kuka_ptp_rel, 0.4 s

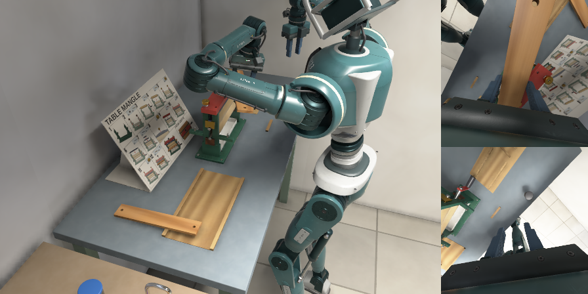R joints 98 72 -74 126 -73 108 77, 334 -289 306, 0 0 -100, -34 -94 0, 40. L joints 108 29 -84 119 -77 101 39, 355 85 311, 13 11 -99, 77 61 17, 51. Torso joints 481. Base. Camera -259 1109 952, 45 -66 -61, -83 -56 0

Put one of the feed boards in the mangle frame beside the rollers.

R: PTP_REL {A1 0.03, A2 -0.08, A3 0.00, A4 0.01, A5 0.02, A6 0.02, A7 0.10}
L: PTP_REL {A1 -5.04, A2 -15.61, A3 -4.93, A4 -11.32, A5 -10.27, A6 -5.35, A7 -8.74}
L: GRIP(40.2)
